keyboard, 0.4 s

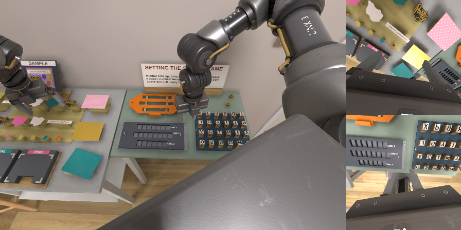R 64 528 351, 0 100 0, 97 1 26, 33. L -517 512 388, 0 100 0, 92 0 39, 110. Base. Head -28 55. Camera 717, 0 82 57, 100 0 0

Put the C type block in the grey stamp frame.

R> d53 f41 w10 e48
